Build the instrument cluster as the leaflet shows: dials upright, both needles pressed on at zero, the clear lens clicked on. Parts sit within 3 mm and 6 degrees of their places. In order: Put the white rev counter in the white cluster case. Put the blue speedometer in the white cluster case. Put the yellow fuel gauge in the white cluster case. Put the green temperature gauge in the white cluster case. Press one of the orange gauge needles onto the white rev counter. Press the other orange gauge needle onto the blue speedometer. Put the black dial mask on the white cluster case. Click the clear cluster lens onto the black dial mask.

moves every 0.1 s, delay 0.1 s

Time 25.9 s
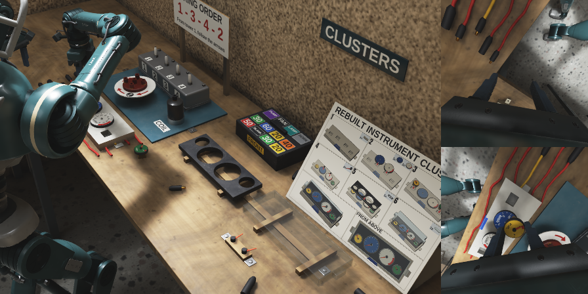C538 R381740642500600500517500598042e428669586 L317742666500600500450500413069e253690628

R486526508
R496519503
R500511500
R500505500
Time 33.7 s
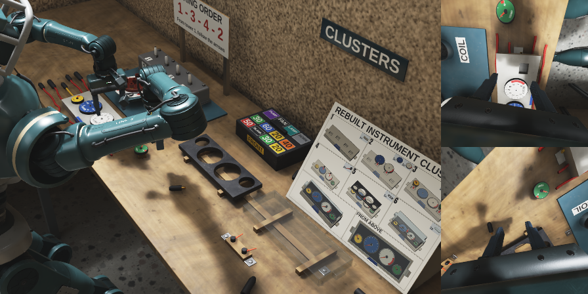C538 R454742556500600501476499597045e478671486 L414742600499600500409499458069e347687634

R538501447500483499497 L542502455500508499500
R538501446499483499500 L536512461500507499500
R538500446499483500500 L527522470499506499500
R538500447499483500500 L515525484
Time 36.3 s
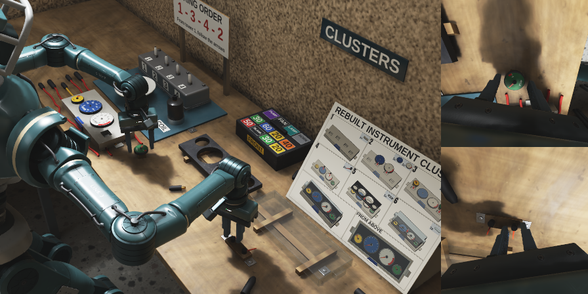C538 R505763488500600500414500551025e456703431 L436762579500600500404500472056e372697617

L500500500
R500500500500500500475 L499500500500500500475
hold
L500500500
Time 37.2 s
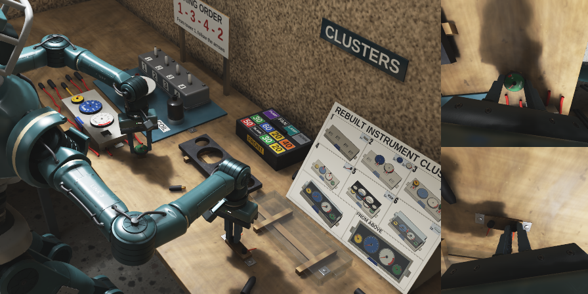C538 R505763488500600500414500551012e456702431 L436762579500600500404500472042e372698617

R498466502 L496464503500499500500
R494458506 L488457507500497501500
R484461519 L473464516500492500500e475476521
R473470533 L458477525500487500500
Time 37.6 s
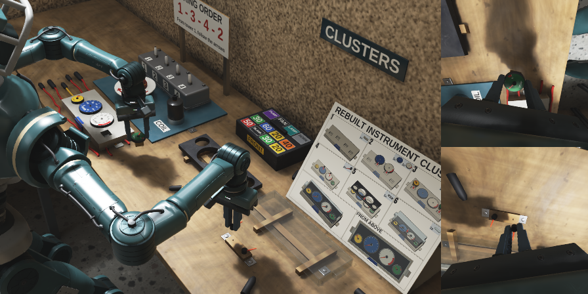C538 R504750489500600500414500551012e456702431 L434748580500600500405500470042e370691619

R465483543 L448491531500484501500
R462494546 L447501530500484501500
R462500547 L457516524500487501500
R462500547 L469527517500490501500
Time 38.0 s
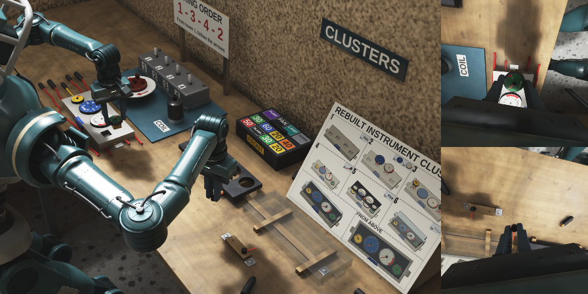C538 R491742505501600500414501551012e462697437 L414743592500600500413500451042e351686632

R462500547 L483528510
R462500547e522474537 L493521504
R465500543 L499512500500500500500
R470500538 L500506500
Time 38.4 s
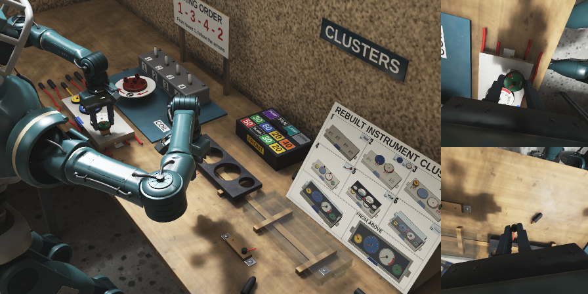C538 R474742525500600500414500551012e471688450 L406753597500600500418500443042e342691636

R477500529
R484500519
R492500509
R498500503
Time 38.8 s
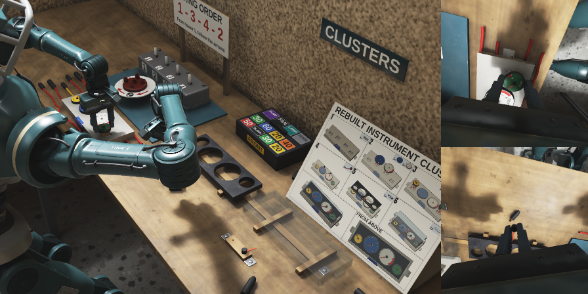C538 R463742537500600500414500551012e476680464 L405754597500600500418500443042e342692636

hold
hold
hold
L502497502499499500500
L503495504
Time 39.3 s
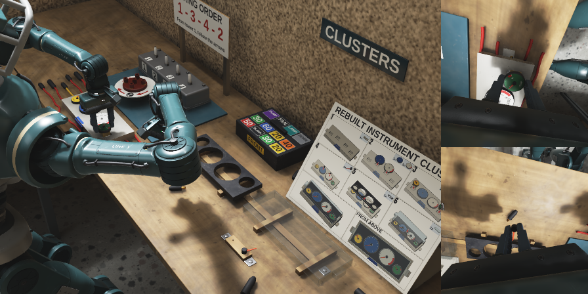C538 R463742538500600500414500551012e477680464 L406754597500600500418500443042e342692636

L502495504
L501498502
hold
hold
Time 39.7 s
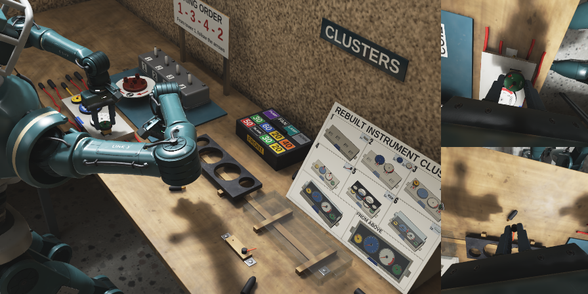C538 R463742538500600500414500551012e477680464 L406753598500600499418499442042e342692636

L500500500
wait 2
L500501500
L500503500
L499505500
L499505501
L500505501
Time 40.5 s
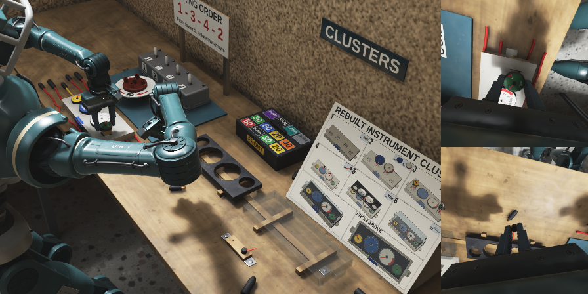C538 R463742538500600500414500551012e477680464 L406754598500600499418499442042e342692636

L500505500
L500505499
L500506500
L500506500499501499500
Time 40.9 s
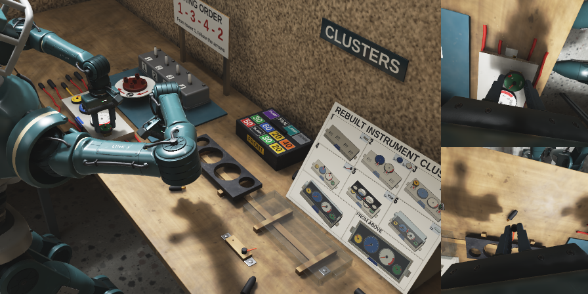C538 R463742538500600500414500551012e477680464 L406756598500600499418499442042e342693636

L500505500
L500505500500500500500
L500505500
L500504500
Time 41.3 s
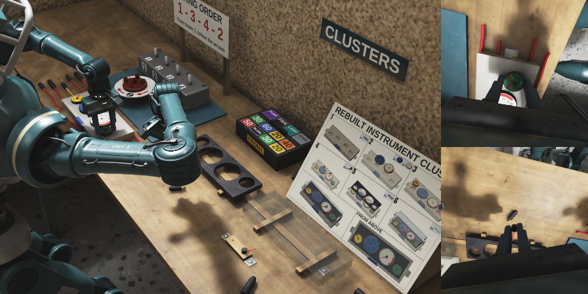C538 R463742538500600500414500551012e477680464 L406759598500600499418499443042e342695636

hold
hold
L500501500500500500514
hold
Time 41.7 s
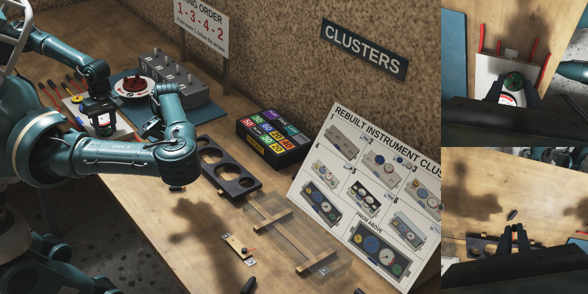C538 R463742538500600500414500551012e477680464 L406759598500600499418500443042e342695636

hold
hold
R497500504500497500500 L500494500
R491500511500491500500 L500484500
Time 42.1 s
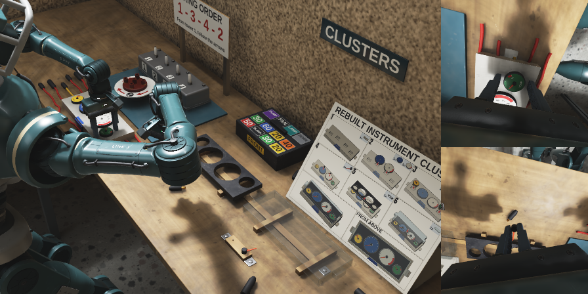C538 R463742538500600500414500551012e477680464 L406759598500600499418500443056e342695636

R483500521500482500500 L498471505
R475499531500474500500e506484539 L496459514
R468499539500467500500e504482552 L490463529500500500495
R464499544501463499500e501485558 L484478546
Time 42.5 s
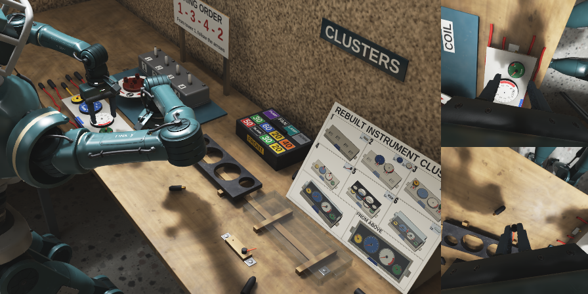C538 R454742548500600500403500523012e479676475 L405746602501600499418500443056e339690637

R461500546501461500500e497491561 L481492558500500501495
R461500547500460500500e492493563 L480498562
R461500547500460500500e487496562 L479500562500500500496
R461500547500460500500e483499559 L478500562
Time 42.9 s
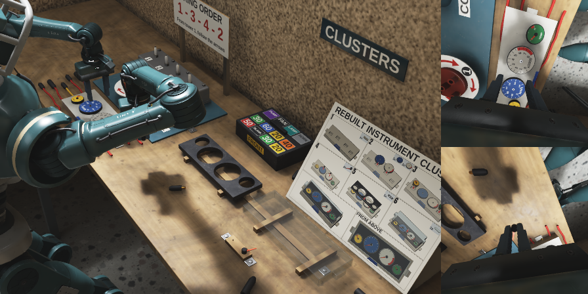C538 R438742568500600500406500465012e477671502 L397742626500600499418499443044e325688640

R461500546501460500500 L478500563501500500497
R462499546501460500500 L479500563
R463499546500460500500 L481500560501500500497
R462500546500460500500 L482500556
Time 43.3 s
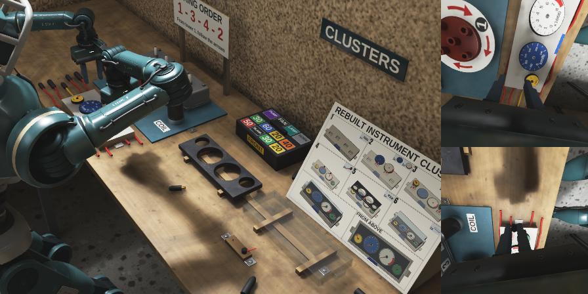C538 R421742587500600500442500419012e468672526 L387742653500600499418499443038e314689640

R462501546501460500500 L485501546
R463502546501461500500 L489500532
R468510540501466499500 L494500518
R476522529501474499500 L498500507
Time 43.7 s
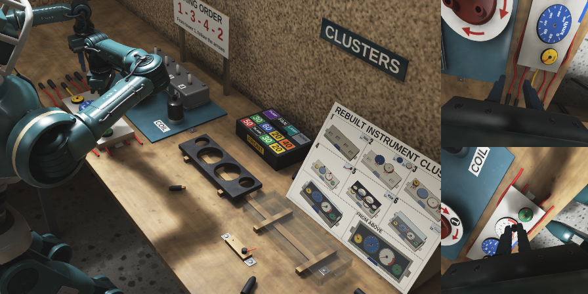C538 R405743607500600500496500400012e453677546 L381742670500600499418499443038e312690640

R487528518500484500500
R496524508 L500500500501500500500
R500516502501499500500 L500500500
R501508500
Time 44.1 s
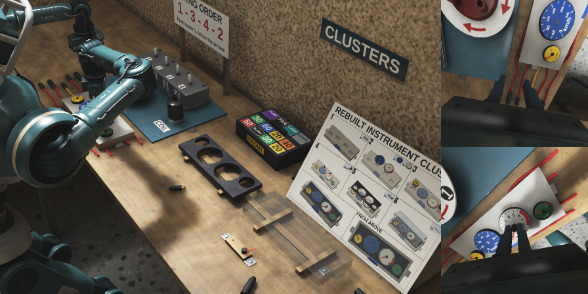C538 R399753613500600500516500401012e444684554 L380742671500600500418500443038e312690640

R501503500
hold
hold
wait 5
R499503500500499500500
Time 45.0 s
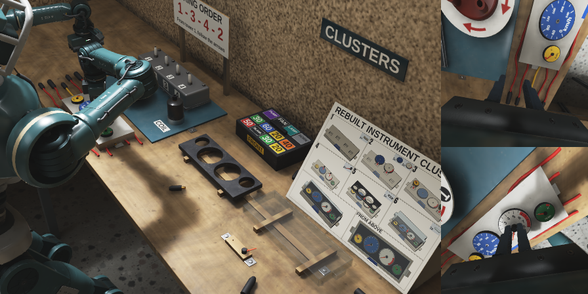C538 R399754613500600501516501401012e444685554 L380742671500600500418500443038e312690640

R497506500
R497507500
R499506500499500500500
R500507500
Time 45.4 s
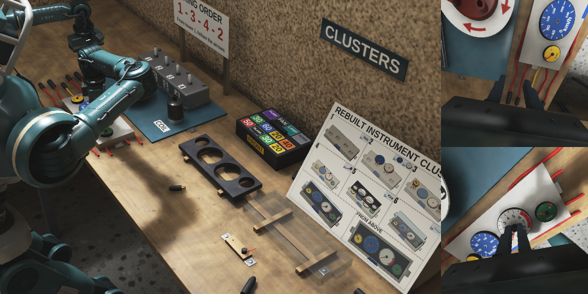C538 R398756613500600500517500401012e444686555 L380742671500600500418500443038e312690640

R500508500500500500500
R500511500
R500514500
R500515500
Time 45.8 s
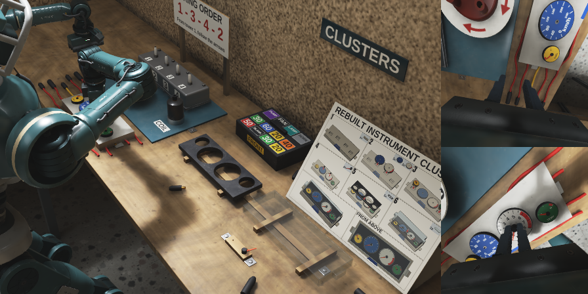C538 R398757613500600501517501401012e443687555 L380742671500600500418500443038e312690640

hold
hold
R501517499
R501519499
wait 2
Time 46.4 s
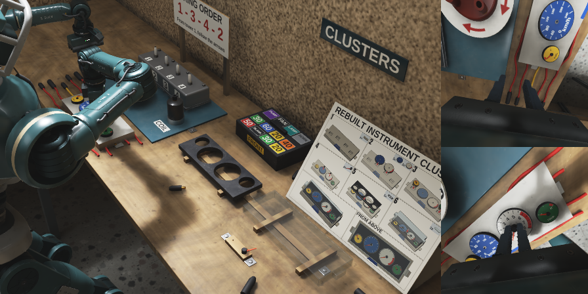C538 R398757613500600501517501401013e444687555 L380742671500600500418500443038e312690640

R500510500e498500501
R500503500499500500513 Le501495500
R500501499
hold
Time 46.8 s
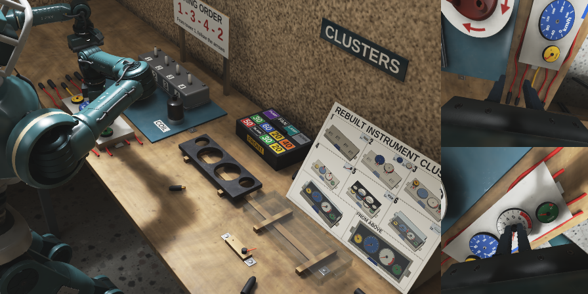C538 R398758613500600500517500401015e443686555 L380742671500600500418500443038e312689640

hold
R500498501
R500490501
R501479499 L501500498
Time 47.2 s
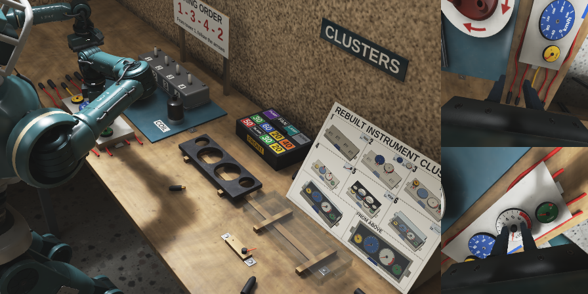C538 R398758613500600500517500401025e443686555 L380742671500600500418500443038e312688640

R508467496 L506500491500496500500
R517462491500500500505 L512500482500492500500
R533473483 L520501469500487500500
R548488476500500500508 L527501458500482501500
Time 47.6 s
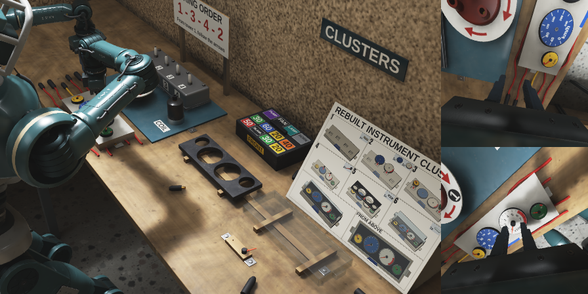C538 R402745612500600500517500401026e447679552 L383742668500600500421500438038e313688640

R556497472 L532500450500478501500
R556500472499500500504 L534500447500477500500
R555501472 L534500446500476500500
R555501472500500500503 L534500446500476500500
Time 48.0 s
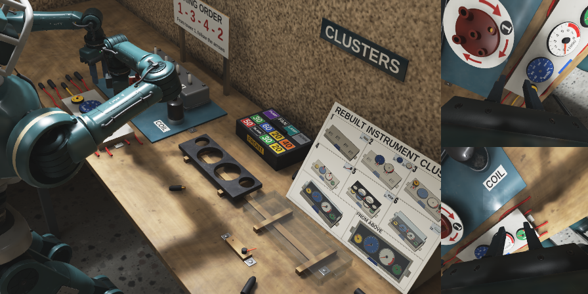C538 R424742601500600501517501401038e463678537 L396742648499600500443500418038e322688640

R556501472500500500500 L535500446500476500500
R556500472500500500504e521501458 L535500447500475500500
R556500472e517500459 L534501447499475500500
R556500472499500500503 L534500447500476500500
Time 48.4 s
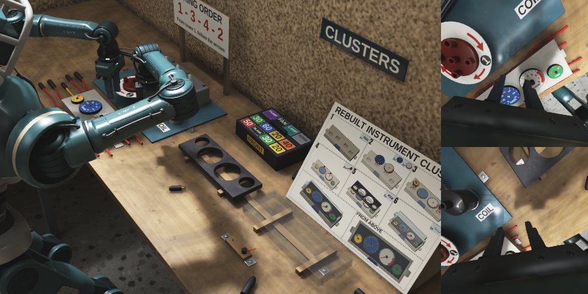C538 R448742589500600501517501401045e474679518 L411742625499600500475500403038e338687637

R556500472 L534500446500476500500
R556500472500500499504 L535500447500476500500e544493476
R555500472 L535500447500476500500e544495472
R554500473500500500503 L534500448500476500500e542498469
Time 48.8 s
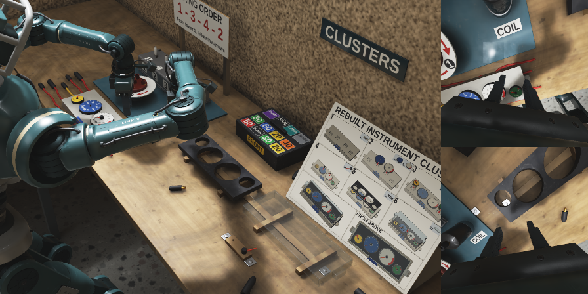C538 R472742577500600500517500401052e479681502 L426742602499600500510500401038e357686629

R551501475 L532500450500478500500
R545501477 L528500456500480500500
R533500483 L521500467500485499500
R521500489 L514500479500490499500
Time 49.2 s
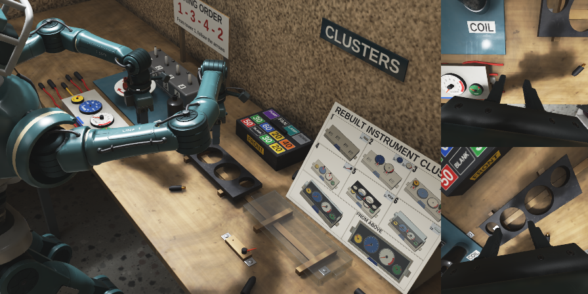C538 R494742567499600501517501401055e481683492 L440742580499600500542500409038e374685615

R510500495 L507500490
R504500499
L500500500500500500500
hold
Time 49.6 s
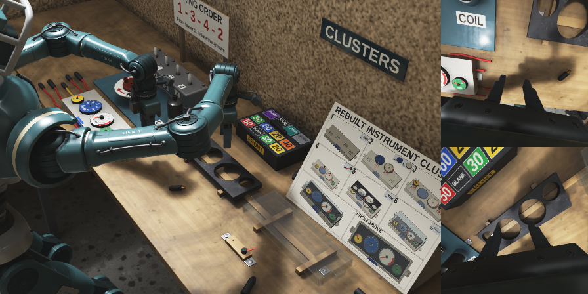C538 R500742564500600500517501401055e481684491 L444742574499600500550500413038e378685610

hold
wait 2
R499499501
hold
hold
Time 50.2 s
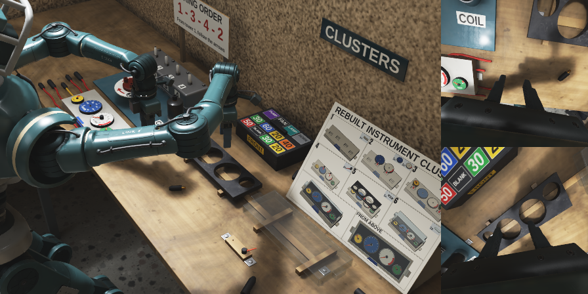C538 R500742564500600500517500401055e481683491 L444742575499600500550500413038e378685610

hold
B500499499
B501496496
B502492491
B503487485
B504482480
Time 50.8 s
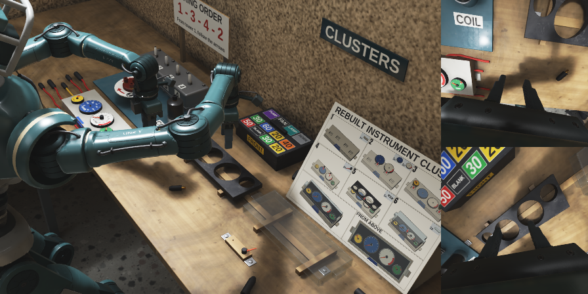C538 R501742562500600500516500401055e482683489 L446742573499600500549500413038e381685609

B506478476
B506474473
B507471469
B507468465
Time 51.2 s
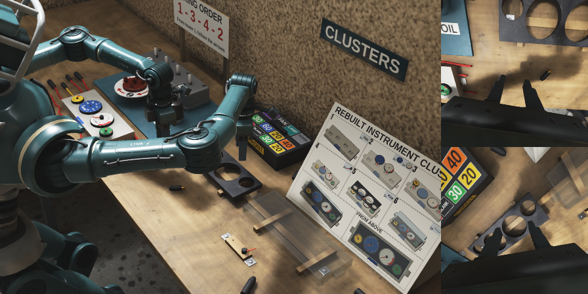C538 R513742547500600500509500400055e488683475 L458742562499600500543500410038e395685603

B507466462
B508464461
L500500500 B508463460
B508462459
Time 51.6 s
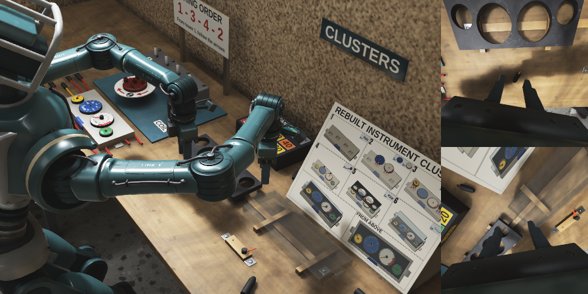C538 R528742522500600500498500400055e496683453 L475742543499600500533500405038e417685590

B508461458
B508462458
B508463459
B508464461
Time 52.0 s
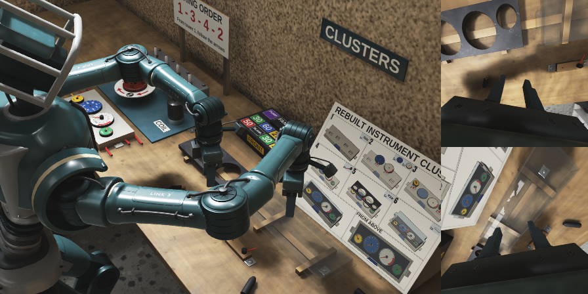C538 R542742491500600501485501401055e501683427 L492742519499600500520500402038e441685573

B508466464
B507469467
B506473470
B505476473
